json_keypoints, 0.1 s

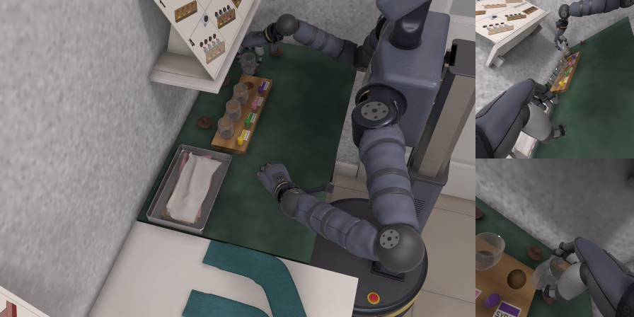R 566 -260 111, 17 0 -98, 98 3 17, 45, tips 15 16 124, 24 75 125, 6 76 125, -10 43 56, -22 42 51. L 299 269 157, 21 -27 -94, -57 74 -35, 40, tips 15 -19 124, 21 -74 125, 4 -74 126, -13 -75 122, -28 -77 110. Base. Camera 67 1087 1372, 24 -57 -79, -94 -33 -5
{"right": {"points": [545.3, -260.3, 229.3, 534.1, -261.1, 105.5, 598.2, -259.1, 116.8], "thumb": [15.1, 15.6, 124.4], "index": [24.3, 74.9, 125.1], "middle": [6.2, 76.3, 125.4], "ring": [-9.8, 43.0, 55.8], "little": [-21.8, 41.7, 50.5]}, "left": {"points": [274.1, 302.3, 269.4, 282.2, 291.7, 146.4, 316.6, 247.0, 167.1], "thumb": [14.7, -19.2, 124.4], "index": [21.0, -74.3, 125.1], "middle": [3.6, -74.4, 125.5], "ring": [-12.6, -75.1, 121.7], "little": [-27.5, -76.7, 109.5]}, "base": [0.0, 0.0, 0.000]}

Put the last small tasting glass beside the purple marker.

{"right": {"points": [539.5, -239.0, 224.4, 536.6, -239.2, 101.8, 585.8, -235.6, 110.9], "thumb": [15.8, 29.9, 122.4], "index": [22.6, 67.8, 124.0], "middle": [6.1, 68.9, 123.8], "ring": [-9.9, 42.4, 56.1], "little": [-21.4, 41.7, 50.5]}, "left": {"points": [274.0, 302.3, 269.4, 282.2, 291.7, 146.4, 316.5, 247.1, 167.1], "thumb": [14.8, -19.8, 124.4], "middle": [3.6, -74.5, 125.5], "little": [-27.4, -76.4, 109.5]}}
